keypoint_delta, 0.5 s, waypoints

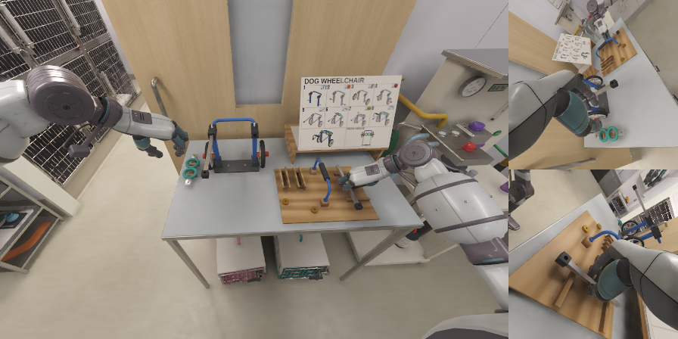R 393 614 478, -1 94 33, -100 0 -5, 10, tips 22 42 153, 34 72 155, 9 73 155. L -258 373 424, -11 94 32, -93 1 -36, 32, tips 22 -32 153, 34 -84 155, 9 -84 154. Head -3 47. Camera 1536, 0 73 68, 100 0 0

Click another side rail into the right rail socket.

R497416500489499503508499503t502518493i498493497m499492496 L492501502498500497498500499t500500500i500500500m500500500
